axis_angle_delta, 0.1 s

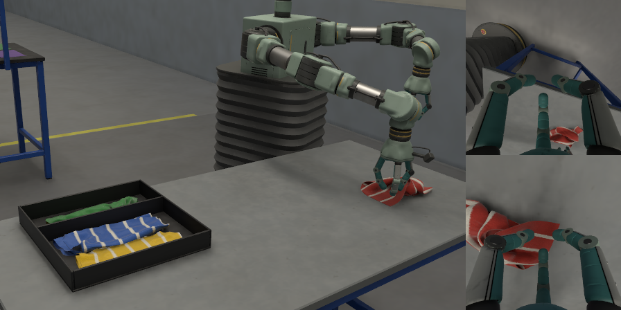R 637 -391 46, 0 0 -100, -57 -82 0, 34, tips 0 -25 146, 21 13 147, -21 12 147. L 531 108 134, -6 0 -100, 87 49 -5, 31, tips 0 24 147, 20 -11 147, -21 -12 147. Base. Camera 1041 -1871 655, -51 79 -34, 83 55 4

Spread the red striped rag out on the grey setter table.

right position: 0.0 0.1 -2.1; rotation: 0.24 -0.96 0.13 0.1; gripper: 3.4; thumb: 0.0 0.0 0.0; index: 0.0 0.0 0.0; middle: 0.0 0.0 0.0
left position: 0.0 0.0 0.0; rotation: -0.99 0.13 0.01 0.1; thumb: 0.0 0.0 0.0; index: -0.1 0.0 0.0; middle: 0.0 0.0 0.0
base: 0.0 0.0 0.0
